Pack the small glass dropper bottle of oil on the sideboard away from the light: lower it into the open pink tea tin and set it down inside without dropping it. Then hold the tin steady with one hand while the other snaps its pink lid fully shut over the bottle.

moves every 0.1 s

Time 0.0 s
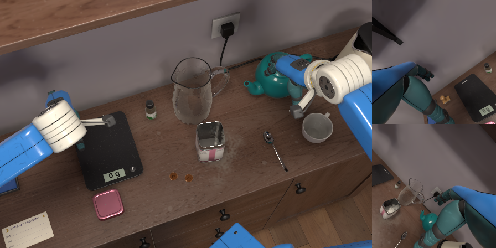C564 R554723380500600500456500590096t515488623i521606624m504606625e599688285 L437734367500600500544500410096t515512623i521394624m504394625e382704295

R499498498 L499499498
B499496500
B496485500
R502499499 L502498499 B492470500
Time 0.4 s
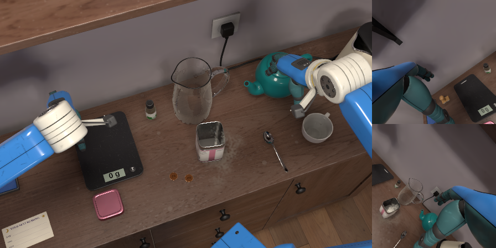C564 R555722380501600500456500590096t515488623i521606624m504606625e602688286 L439734367501600500544499410096t515512623i521394624m504394625e384704296

B489457500
B486449500
B485444500
B485445500
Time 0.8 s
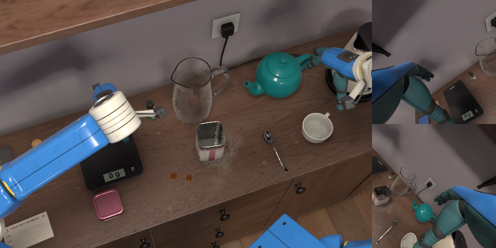C564 R581723386500600500456500590096t515488623i521606624m504606625e623689290 L465733372500600500544500410096t515512623i521394624m504394625e406704301

B487451500
B489460500
L491499496 B492472500
B496487500
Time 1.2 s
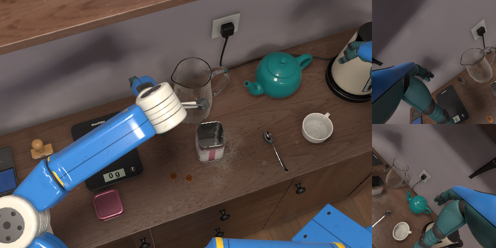C564 R598724389499600500456500590096t515488623i521606624m504606625e641688293 L481733375499600499544500410096t515512623i521394624m504394625e423704303

hold
hold
hold
hold
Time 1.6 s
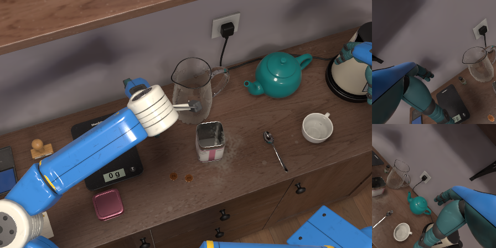C564 R594723388501600500456500590096t515488623i521606624m504606625e641688293 L477734374501600500544500410096t515512623i521394624m504394625e423704302

hold
hold
hold
hold
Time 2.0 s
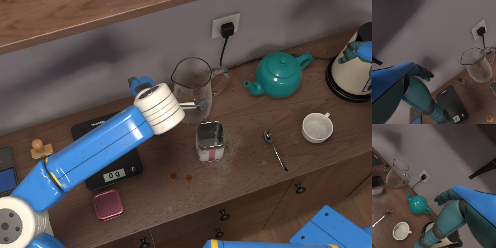C564 R597723389500600500456500590096t515488623i521606624m504606625e642689293 L480734375500600500544500410096t515512623i521394624m504394625e424704303

hold
hold
hold
Li499500500m500504500
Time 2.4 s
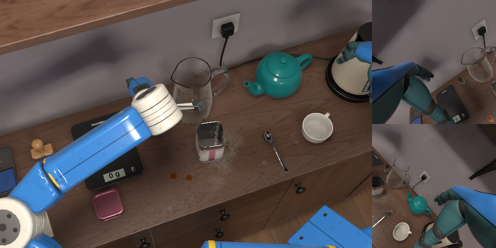C564 R596723388500600500456500590096t515488623i521606624m504606625e642688293 L479734375500600500544500410096t515512623i521394624m504394625e424704303

Li498500500m500524497
Li496500500m501550480
Li495500500m502554456
Lm501533457
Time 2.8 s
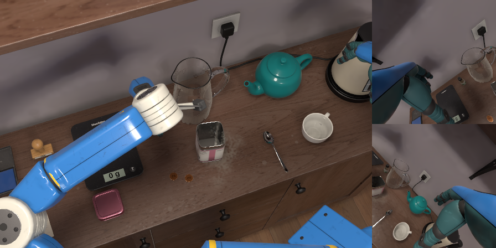C564 R596723389500600500456500590096t515488623i521606624m504606625e642688293 L479734375500600500544500410074t515512623i516395624m505452593e424704303

Lm501511475
Lm501503492
Lm500501495
L500499499t500497501i500504501
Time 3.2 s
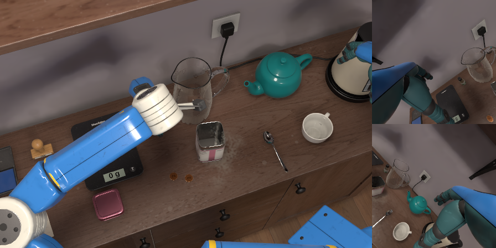C564 R596723389500600500456500590096t515488623i521606624m504606625e642688293 L479734375500600500544500410071t515512623i515397624m506456576e424704303

R496502499500500502500 L500502502500502500500t500488501i500513501
R491508501499501504500 L500507506500504500500t500489501m500500499
R481518503497502509500 L498517514500509500500t500488500i500508499
R471527506496503513500 L496526522500514500500t500489500i500508499
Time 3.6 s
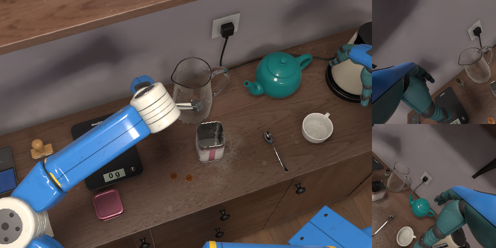C564 R591728389492600497458499591096t515488623i521606624m504606625e642689295 L479738379500600499536500407050t515498624i515411625m506456574e424706304

R464535508495504516500 L495534528500517500500t500488500i500511500
R462538508494504517500 L495536530501519500500t500488500i500512500
R461539507494504518500 L495537531501519500500t500490500i500505500
R461539507495504518500 L495537530501520500500t500497500i500503500
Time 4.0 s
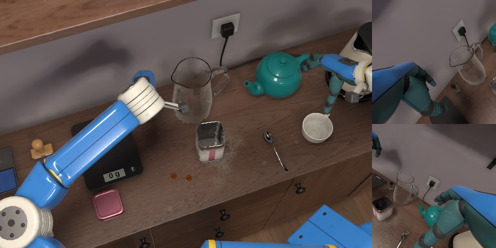C564 R575743393469595491463497593096t515488623i521606624m504606625e643692303 L478753391499600499512499401031t515485624i515422625m506456574e423717306

R461540507495504518500 L495538530501520499500t500498500
R462540508495504518500 L495537530501520499500i500503500
R461539508495504518500 L495537531501519499500t501491499i501511499m500500498e511522510
R461540507494505518500 L495537532501519500500t500497500i500503500m501500500
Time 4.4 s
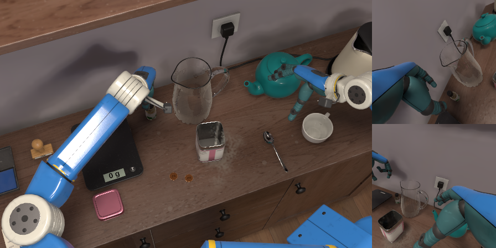C564 R559759397446583487469495595096t515488623i521606624m504606625e643698315 L476768404500600499485499401023t516480624i516429625m506456573e426727309

R461540506494505518500 L495537531501519500500t500501500i500497500m500500501
R461540505495504518500 L495537530501520500500i499494500
R466533501496504516500 L496532523501516500500
R474524497496503513500 L497527514501510500500
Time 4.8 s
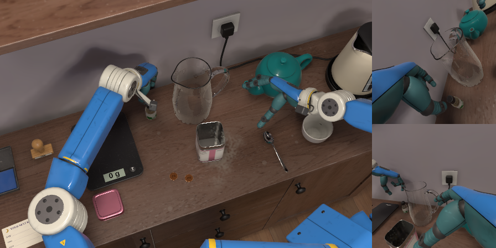C564 R544774399428568485476496597096t515488623i521606624m504606625e641708330 L475783415500600500462499408028t515483624i515424625m506456574e435736315

R479518493497503511500 L498523508501506500500
R480517490497503512500 L498519504501504500500
R480517488496503513500 L499515502
R482517487496503514500 L500511500
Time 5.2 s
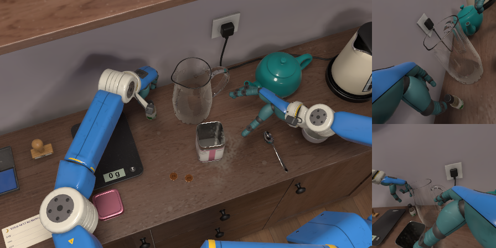C564 R536780396417554484480498598096t515488623i521606624m504606625e641721334 L474790417500600500458500409028t515483624i515423625m506456574e440741316

R481518485496504515500 L500506499
R479519482495504515500
R481515484496503513500
R486510488497502509500
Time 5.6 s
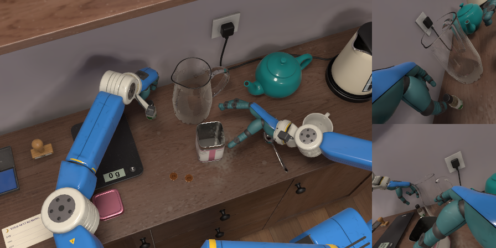C564 R528787391408537486485499599096t515488623i521606624m504606625e643743332 L475792417500600500458500409028t515483624i515423625m506456574e440742316

R492505493499501505500 L499499498
hold
hold
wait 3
R500497498 L500497497
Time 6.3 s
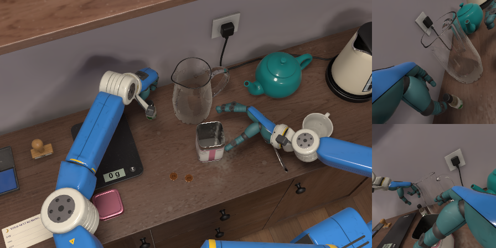C564 R527788390407534486485500599096t515488623i521606624m504606625e643749331 L474792417500600500458500409028t515483624i515423625m506456574e440742316

R500496498 L500496497
hold
hold
hold
R498502498 L499501499t500497500i500502500
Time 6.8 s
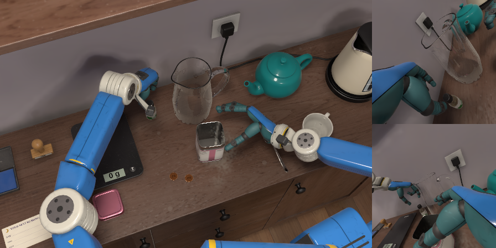C564 R527787389407534486485500599096t515488623i521606624m504606625e643748331 L474791417500600500458500409028t515483624i515423625m506456574e439741316

R496506498e497503504 L499505499t500496500
R493514498 L499512499t500491499i500507499m500500498
R491520498 L500516499t500498500i500502500m500500499
R488526497499500500500 L500519499t500493499i500507499m500500498
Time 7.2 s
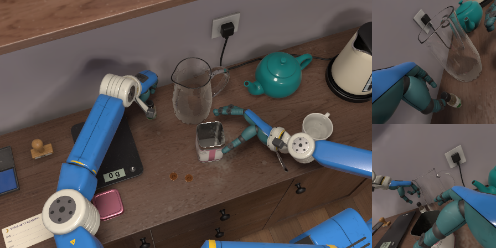C564 R525791389407534486485500599096t515488623i521606624m504606625e641752332 L474794417500600500458500409020t515477624i515428625m506456573e440744316

R488528497t500505501i500495501m500495500 L500518499t500503501i500499501m500500501
R488529496 L500514498
R490526497t500505501i500494501m500495500 L500508498
R492522497i500499500m500499500 L500504498
